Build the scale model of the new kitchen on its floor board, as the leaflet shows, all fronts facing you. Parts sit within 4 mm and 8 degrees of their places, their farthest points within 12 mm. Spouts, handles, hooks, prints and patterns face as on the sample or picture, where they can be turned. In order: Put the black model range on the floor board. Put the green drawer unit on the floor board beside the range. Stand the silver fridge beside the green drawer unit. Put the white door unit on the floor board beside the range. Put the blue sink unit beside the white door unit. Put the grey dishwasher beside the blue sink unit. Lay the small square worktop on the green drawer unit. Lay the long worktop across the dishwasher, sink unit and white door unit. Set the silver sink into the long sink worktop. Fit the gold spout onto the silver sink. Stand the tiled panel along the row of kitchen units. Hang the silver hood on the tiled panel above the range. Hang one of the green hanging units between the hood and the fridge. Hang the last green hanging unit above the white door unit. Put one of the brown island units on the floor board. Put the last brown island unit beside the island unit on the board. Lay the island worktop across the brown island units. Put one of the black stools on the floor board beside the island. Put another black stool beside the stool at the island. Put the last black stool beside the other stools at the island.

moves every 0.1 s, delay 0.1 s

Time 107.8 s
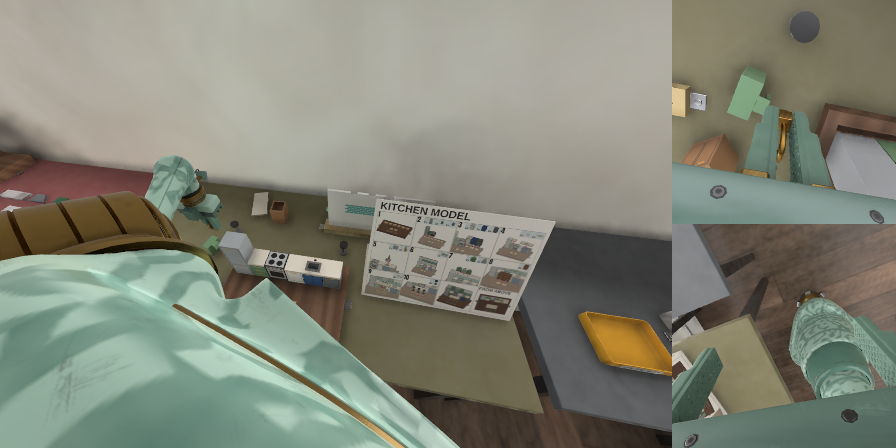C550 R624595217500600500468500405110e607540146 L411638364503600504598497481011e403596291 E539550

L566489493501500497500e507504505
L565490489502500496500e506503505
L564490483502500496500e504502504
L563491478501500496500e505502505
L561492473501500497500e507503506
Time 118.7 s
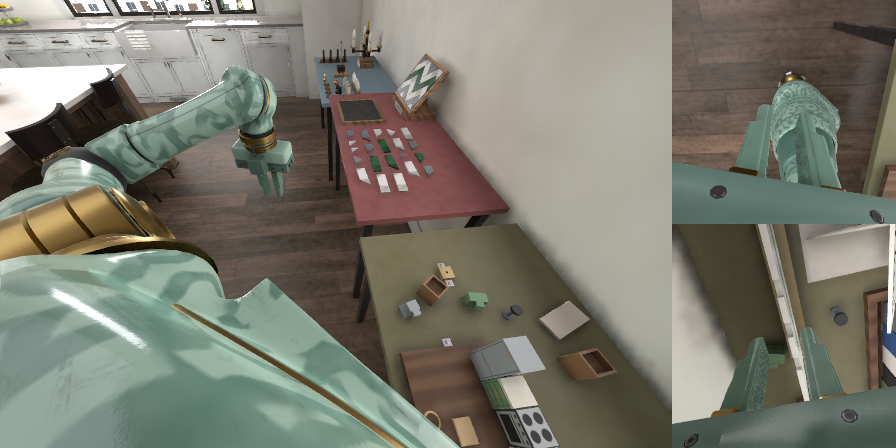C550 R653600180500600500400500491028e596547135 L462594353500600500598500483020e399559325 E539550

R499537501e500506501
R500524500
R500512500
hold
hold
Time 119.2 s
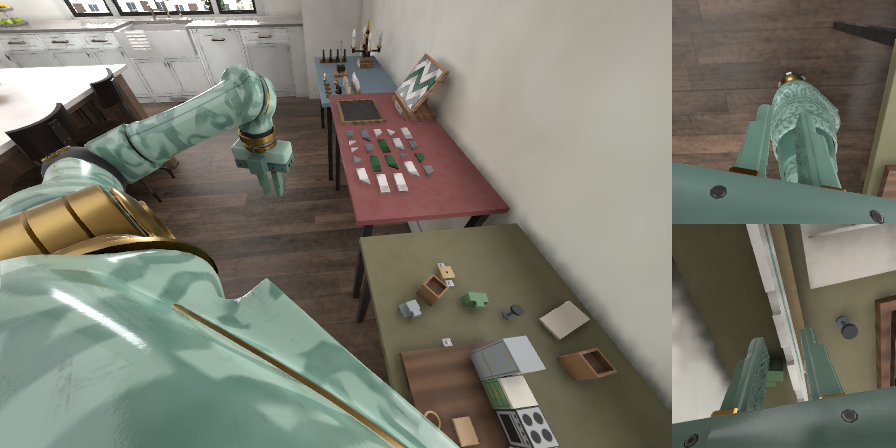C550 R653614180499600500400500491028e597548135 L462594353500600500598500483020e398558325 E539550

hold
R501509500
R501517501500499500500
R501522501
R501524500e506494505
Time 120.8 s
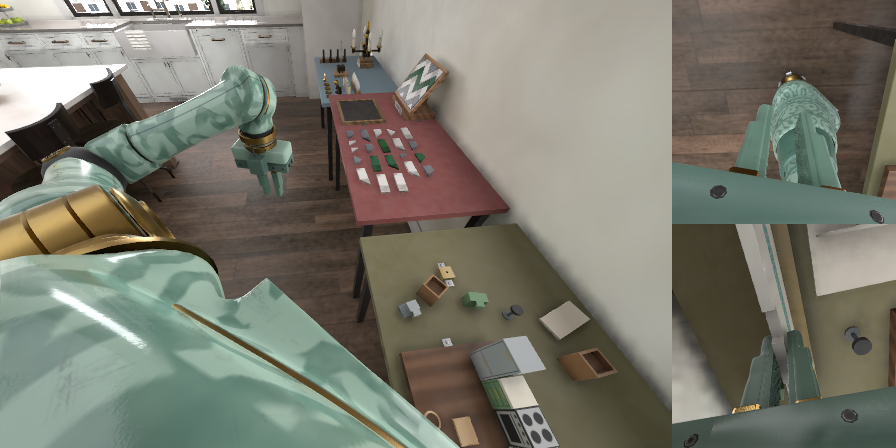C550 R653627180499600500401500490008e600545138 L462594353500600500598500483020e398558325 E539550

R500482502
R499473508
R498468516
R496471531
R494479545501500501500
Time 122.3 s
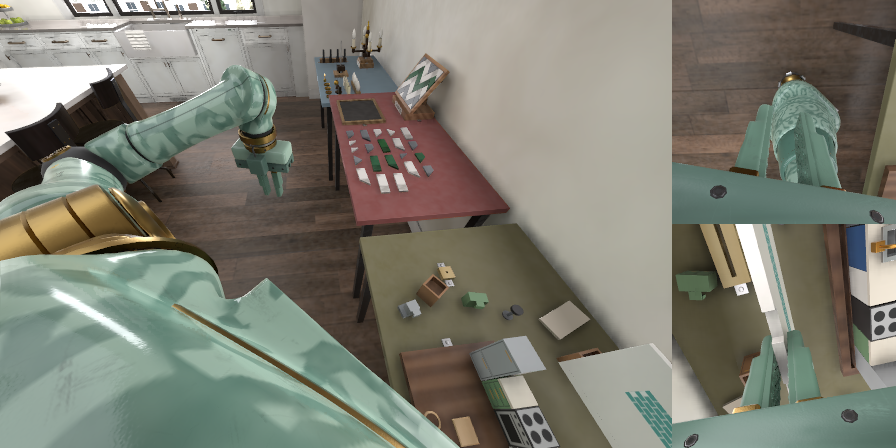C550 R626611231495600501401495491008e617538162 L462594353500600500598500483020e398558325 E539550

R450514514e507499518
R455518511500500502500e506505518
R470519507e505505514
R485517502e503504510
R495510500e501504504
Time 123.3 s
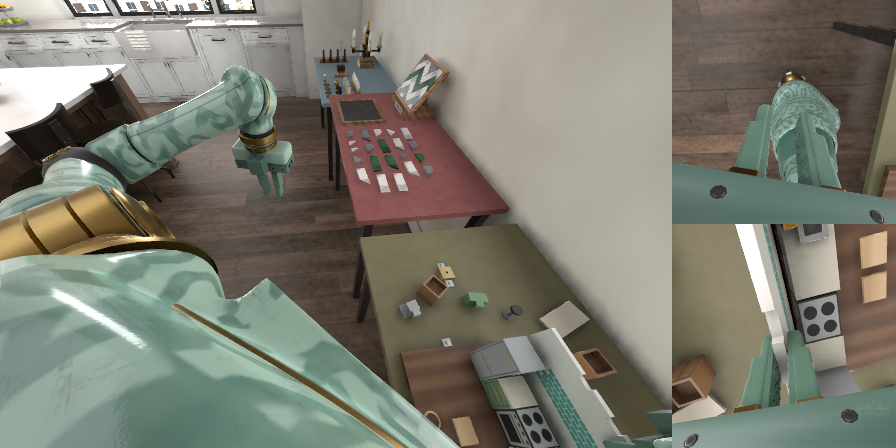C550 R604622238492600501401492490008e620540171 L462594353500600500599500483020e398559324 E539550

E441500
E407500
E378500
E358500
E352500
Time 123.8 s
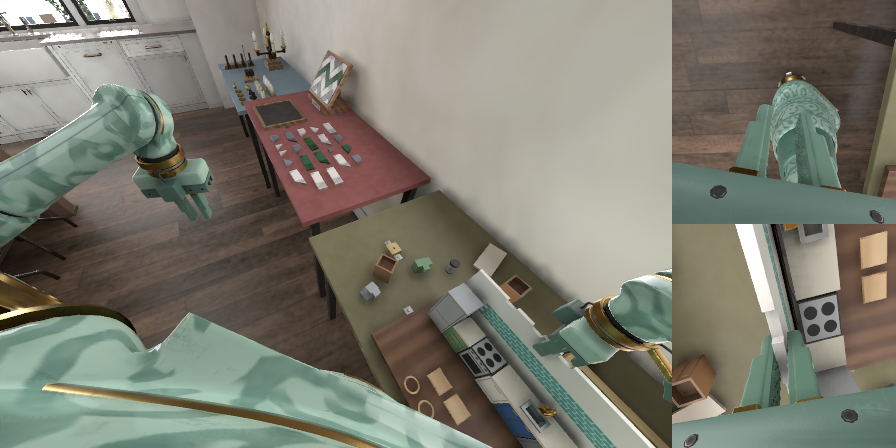C550 R588622287493600497417492445008e634540235 L410594322500600500595500531020e366559267 E511550

E358500
E376500
E405500
E441500
hold
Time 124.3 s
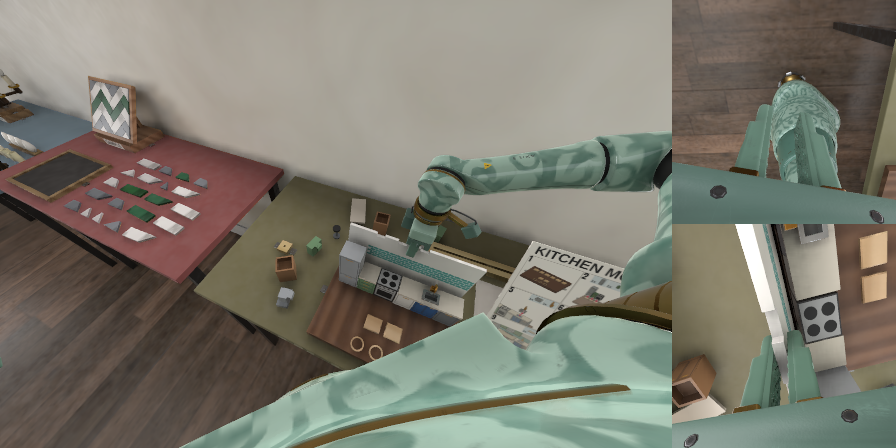C550 R538622330496600493465492407008e605540315 L373594252500600500558500581020e371559182 E475550

hold
hold
hold
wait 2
R500498497500499500500
R499498494
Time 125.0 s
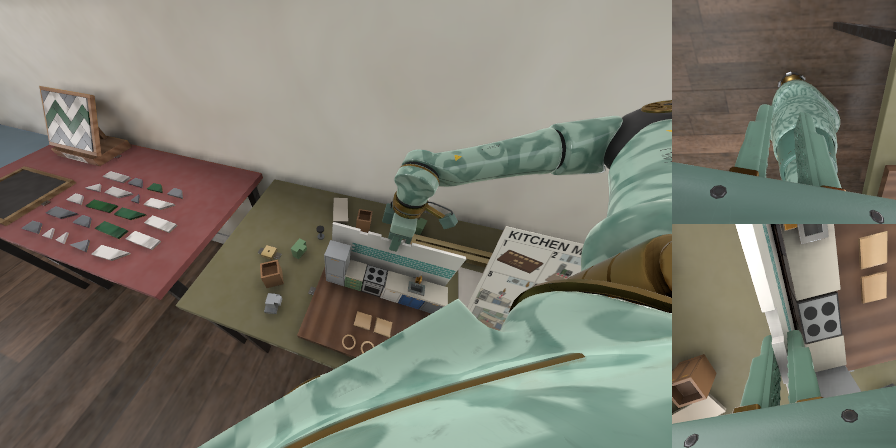C550 R536622330496600493468492406008e604540317 L373594249500600500557500582020e372559180 E474550

hold
R500499497
R500501499
R500503500
R502502501
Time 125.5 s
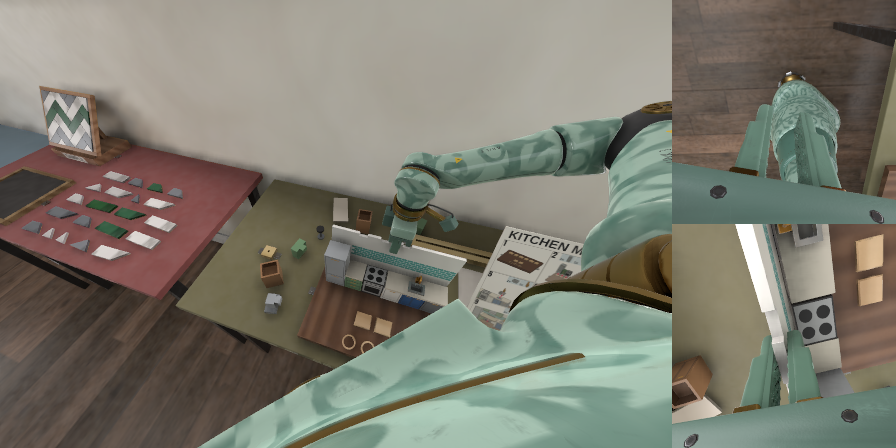C550 R536622329496600493468492406008e603541317 L373594249500600500557500582020e372559180 E474550

R503501502
R502501500501500500500
R500503497502500500500
R499505495503500499500
R498507493504500498500
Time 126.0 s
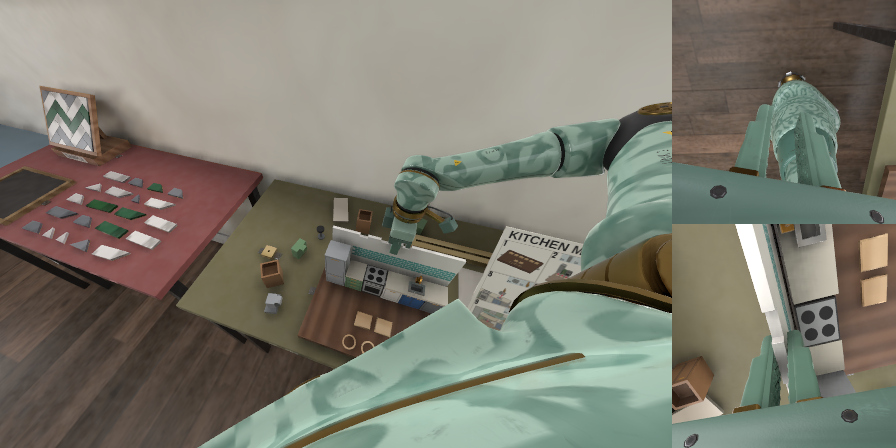C550 R536623329497600495468494405008e603541318 L373595249500600500557500582020e372559180 E474550

R499509493504500498500
R500510494504500499500
R502511496
R505511497
R506508498
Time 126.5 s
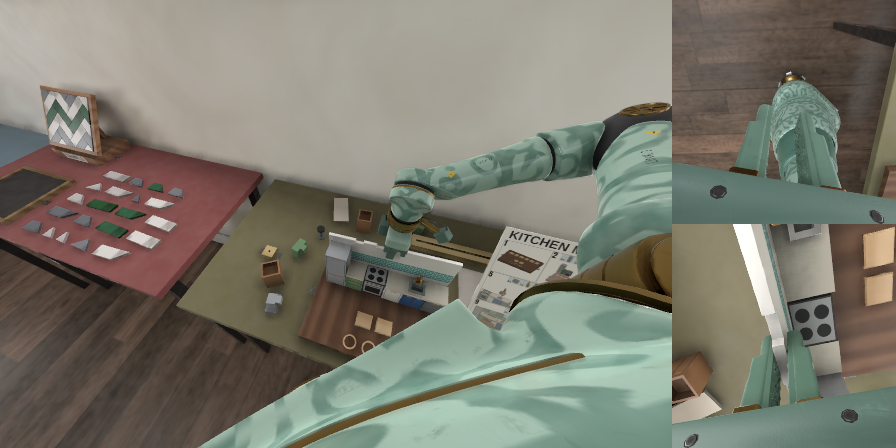C550 R534626327498600501468500405008e602542320 L373595249500600500557500582020e372559180 E474550

R506505498499500499500
R506504498
hold
hold
R503506498500500499500
R501508500500500500500
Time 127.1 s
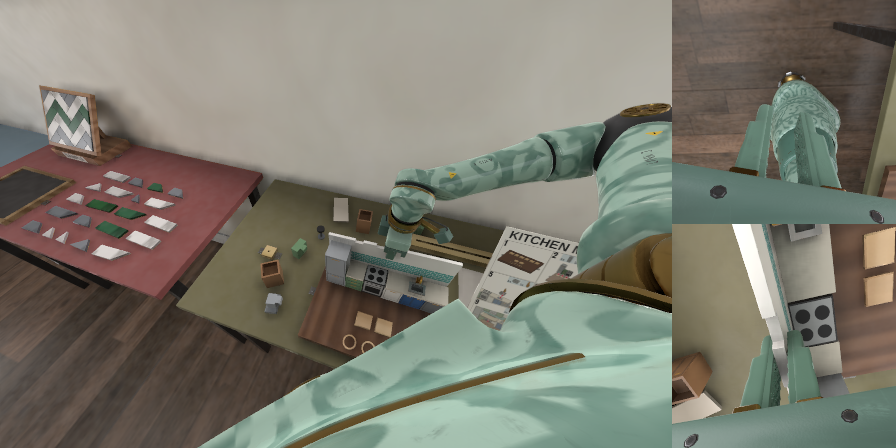C550 R534626327498600500468500405008e602542319 L373595249500600500557500582020e372559180 E474550

R501510500
R502512500
R502512500
hold
R502508500
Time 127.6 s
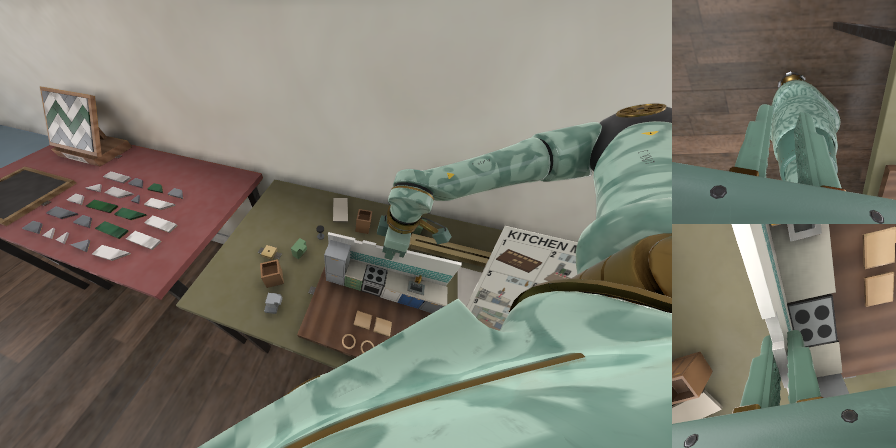C550 R533626327498600501468500405008e601543320 L373595250500600500557500582020e372559180 E474550

R502503500
R501501500
hold
hold
R501503500
R501506500
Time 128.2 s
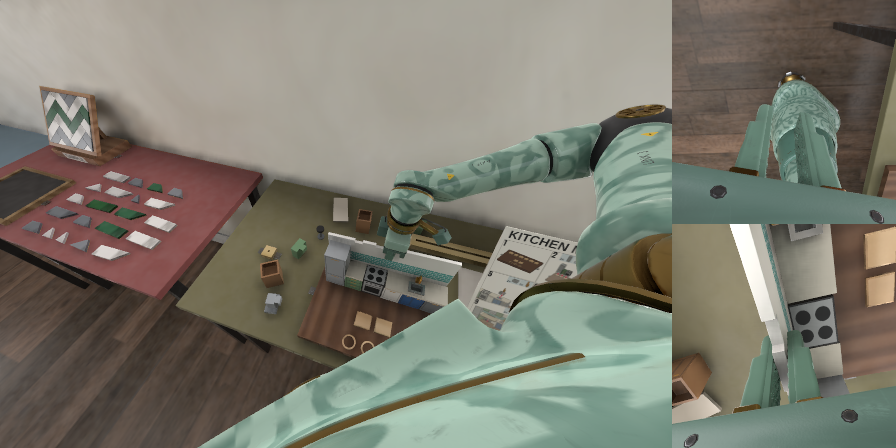C550 R533627327498600500468500405008e601543320 L373594249500600500557500582020e372559180 E474550

R501509500
R501511500
R502513500
R502514500
R502513500
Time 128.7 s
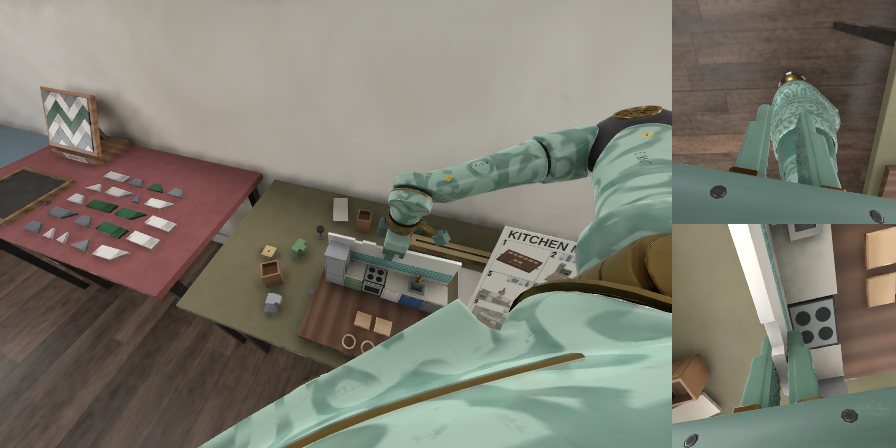C550 R533628327498600501468500405008e600543320 L373594250500600500557500582020e372559180 E474550

hold
R502504500
R501500500
R501499500
hold
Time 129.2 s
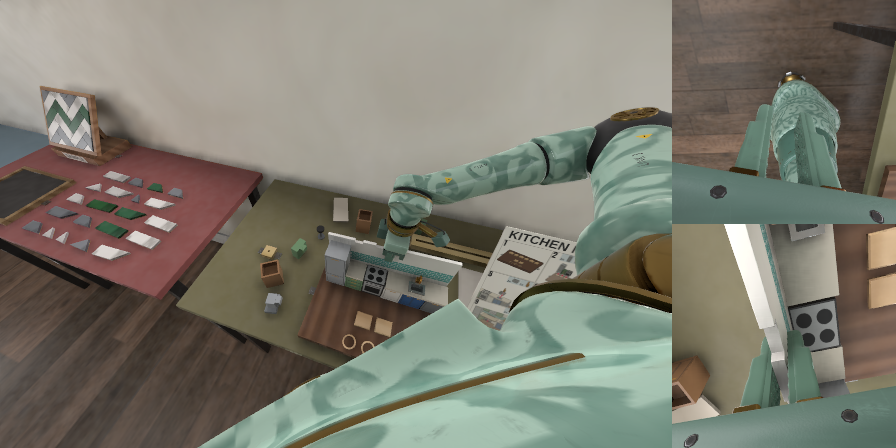C550 R533629327498600500468499405008e600544320 L373594249500600500557500582020e372559180 E474550

R501499499
hold
hold
R501502500
R501505500
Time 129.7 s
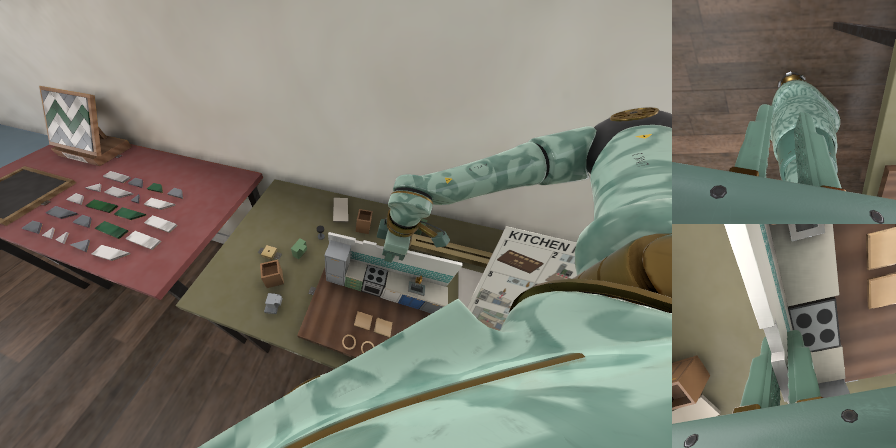C550 R533629327498600500468499405008e600544320 L373594249500600500557500582020e372559180 E474550

R501507500500500500500
R501510500
R502513500
R502515500
hold
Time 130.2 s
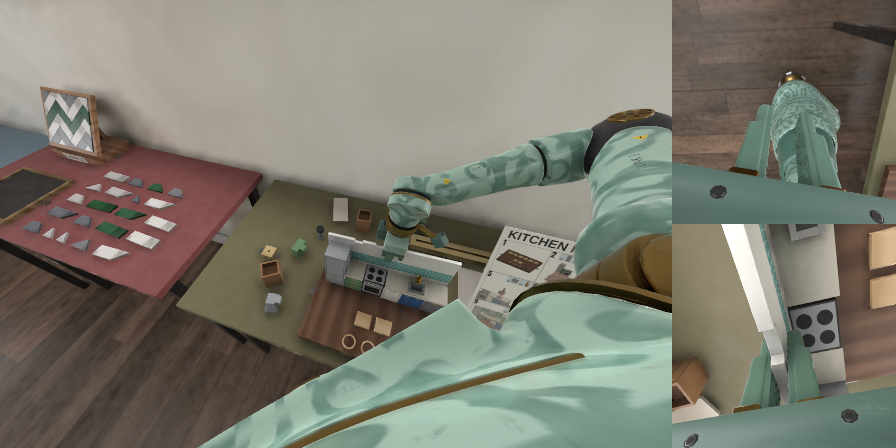C550 R533630328497600500468500405008e600544321 L373594250500600500557500582020e372559180 E474550

hold
R502504500
R502500500
R501499500
hold
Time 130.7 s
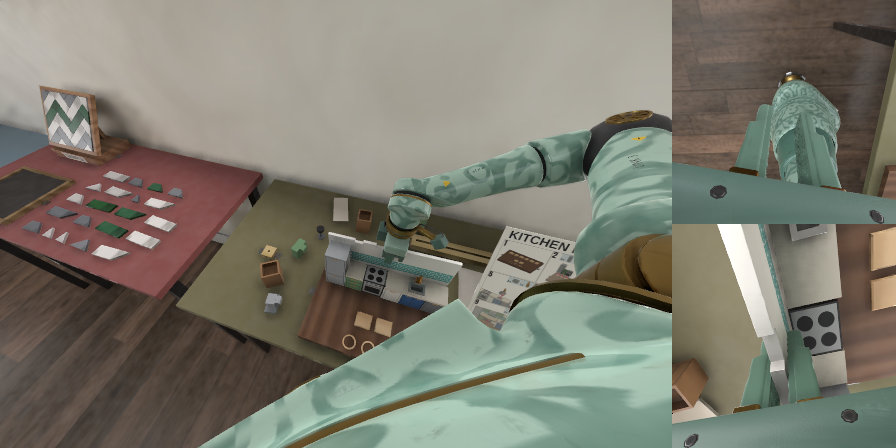C550 R533631327497600500468499405008e600545320 L373594249500600500557500582020e372559180 E474550

R501499499
hold
R501498500
R501495500
R501491499e500495500
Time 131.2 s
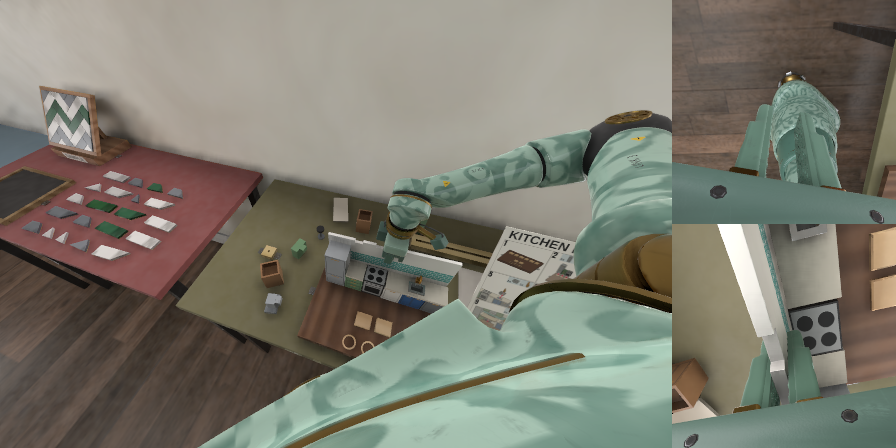C550 R533631327497600500468499405008e600544320 L373594249500600500557500582020e372559180 E474550

R501487499e500492500
R500486499
R500488500
R499490500
hold
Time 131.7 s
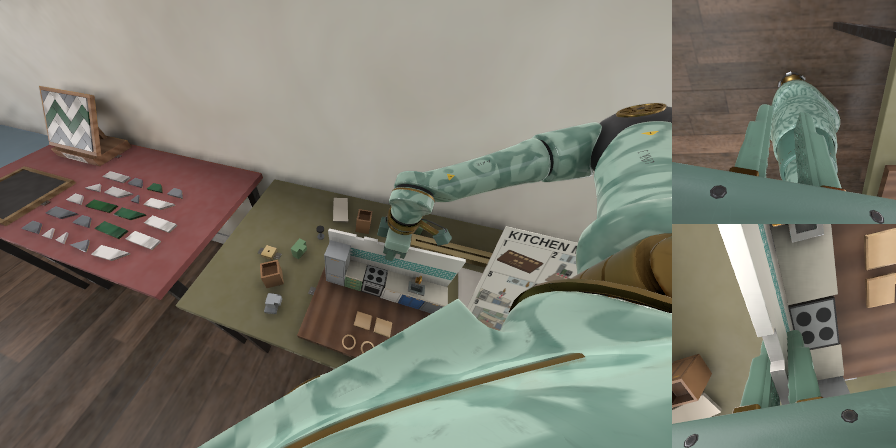C550 R533626327498600500468499405008e601542320 L373594249500600500557500582020e372559180 E474550

hold
hold
R500500499
R500502499
R500503499
R500504499501500501500
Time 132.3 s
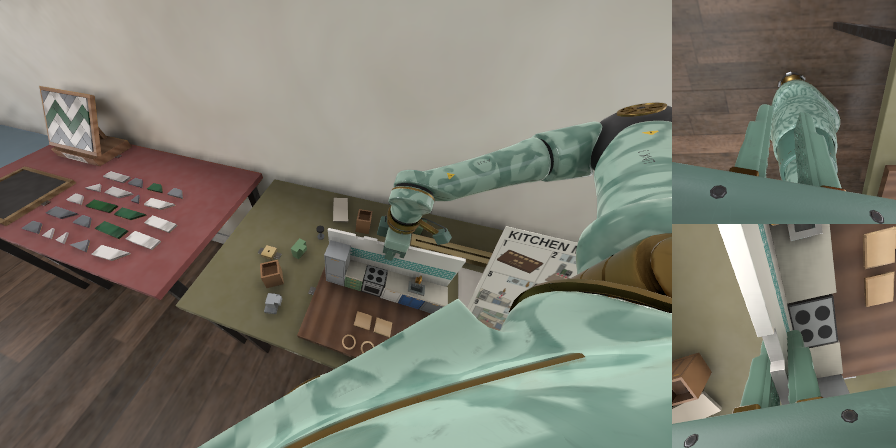C550 R533627327498600500468499405008e601542320 L373594249500600500557500582020e372559180 E474550

R500505499
R501505499
R501504500500500501500
R502504499500500502500
R502505499500500502500
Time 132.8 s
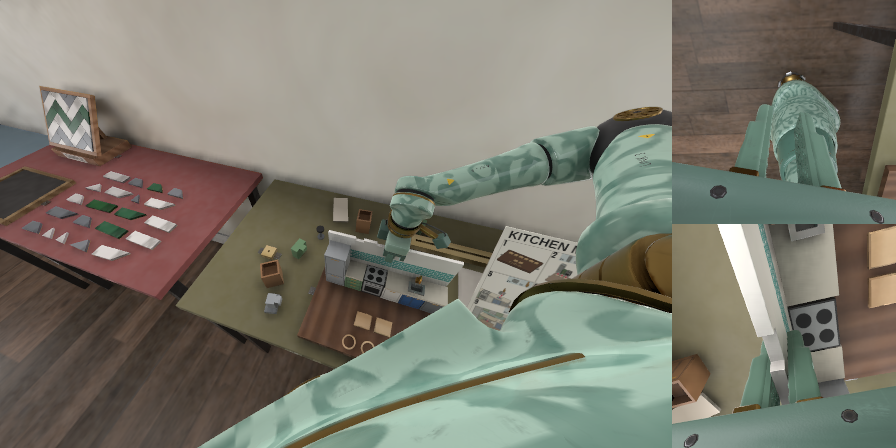C550 R534630327495600502468500405008e601543319 L373594249500600500557500582020e372559180 E474550

R502506499500500502500
R502506499500500501500
R501506499
R501506499500500500500
R501506500
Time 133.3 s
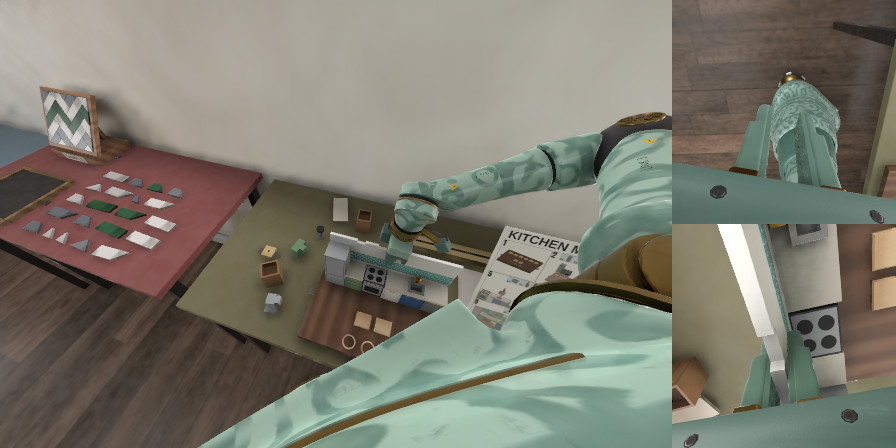C550 R534632327493600502468500405008e603545318 L373594249500600500557500582020e372559180 E474550

hold
hold
hold
R500499500
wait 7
R500500500500500500512
hold
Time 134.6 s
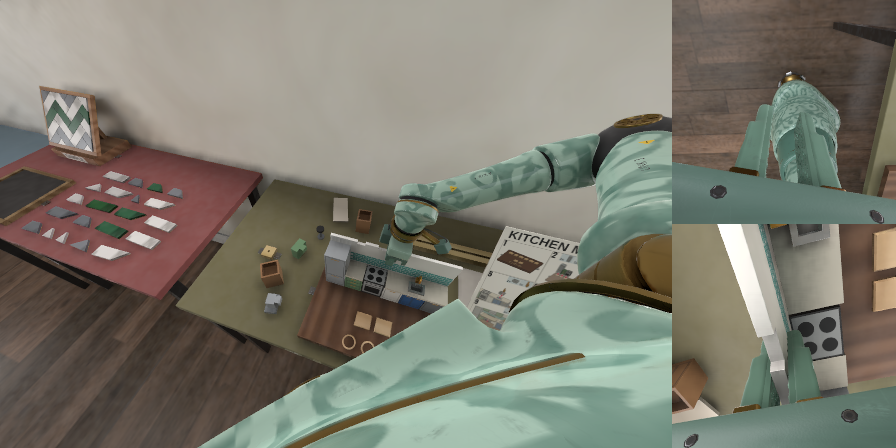C550 R534633327493600502468499405008e602545318 L373594249500600500557500582020e372559180 E474550

hold
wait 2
R501500499
R501499499
R501491499
R500480500
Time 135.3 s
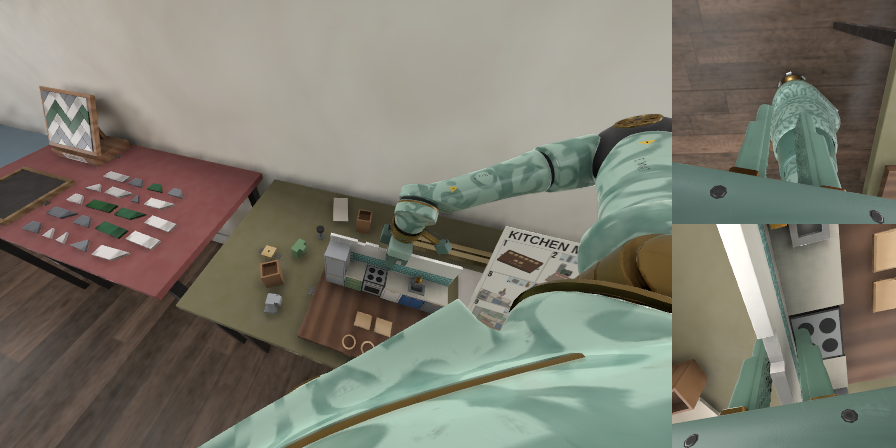C550 R535633326493600502468499405020e603544317 L373594249500600500557500582020e372559180 E474550

R500465500
R499456500
R496458499500501500500
R490469497500503500500
R476484495499507499500
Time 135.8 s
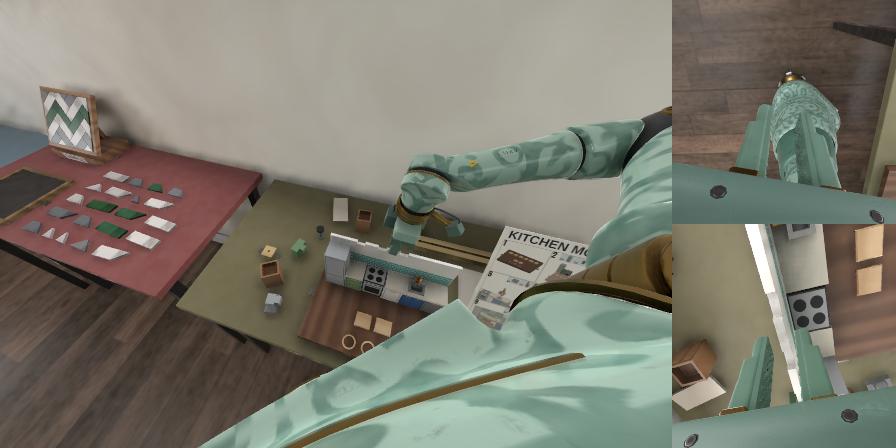C550 R533614326493600502467500406020e606539315 L373594249500600500557500582020e372559180 E474550

R460496493499512499500
R447505490500518499500e444501538
R440510488500523499540e433505537
R438513486499527499500e429512530
R437514486499530500500e429519521
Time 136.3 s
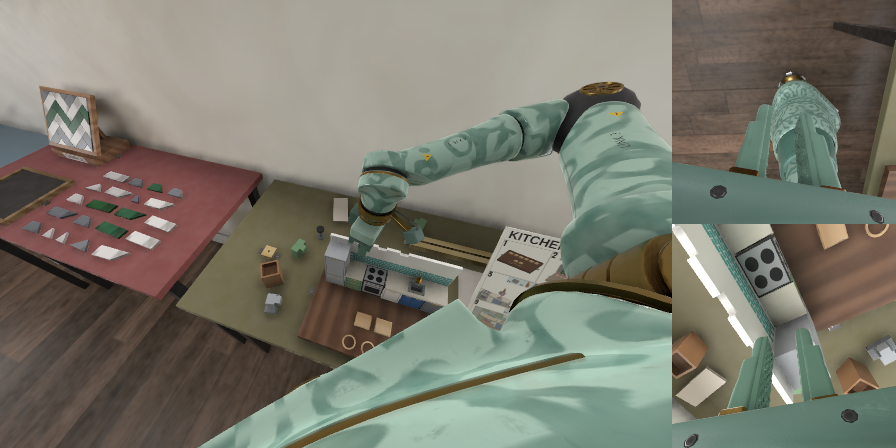C550 R509614322496600503440500420049e576540333 L373594249500600499557500582020e372558180 E474550

R437515486499532500500e432523512
R438518486499533500500e434527504
R439521487499532500500
R441526488499532500500
R445532488499530500500
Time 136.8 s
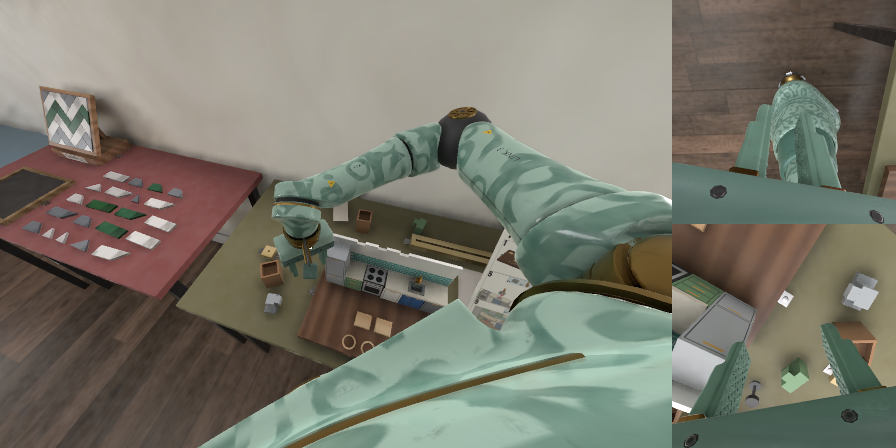C550 R476624315500600502406500466060e541555334 L373594249500600499557500582020e372559180 E474550

R451539489499527500500
R462545492500523501500
R474547495500519501500
R487537498500512501500
R496525500500506501500
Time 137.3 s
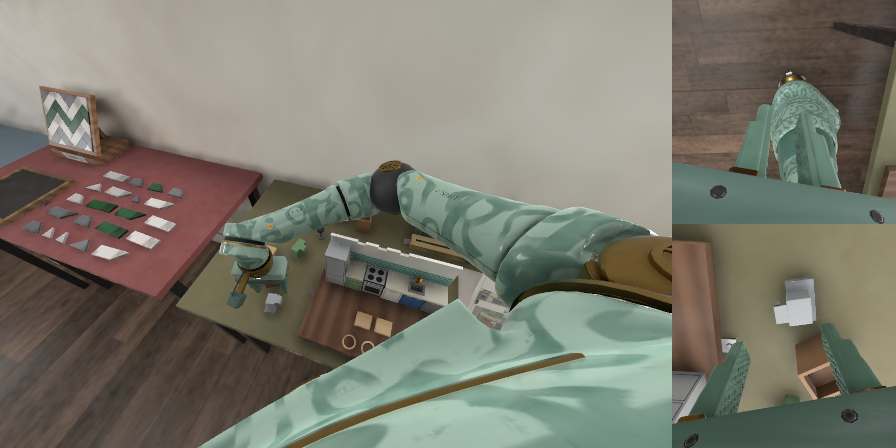C550 R455645310501600499400501508060e523572323 L373594249500600500557500582020e372559180 E474550

R501512501
R501504501
hold
hold
R501507500
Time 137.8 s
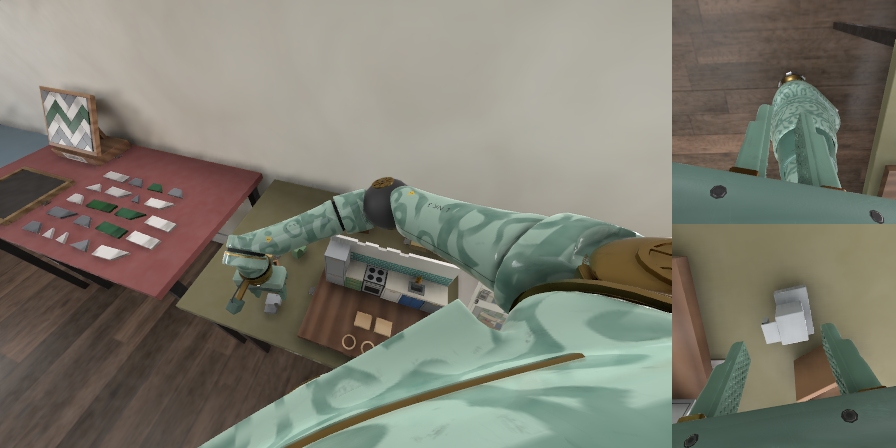C550 R454650310500600500401500511060e523574323 L373594249500600500557500582020e372559180 E474550

R501514500
R500518500499500501500
R500518499
R500516499
R500511500500500500472
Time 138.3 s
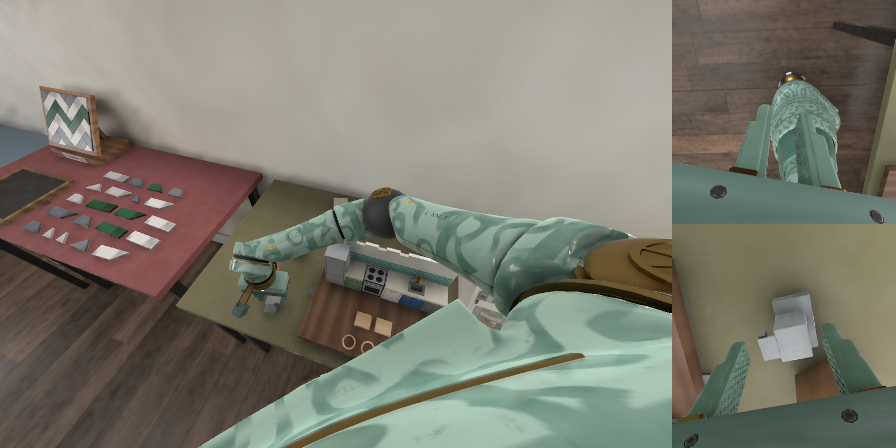C550 R454659310499600499401500511060e523578319 L373594249500600500557500582020e372559180 E474550

R500505500
hold
R501500500
R501499500
R501492500501499500492
R503482499501498500500
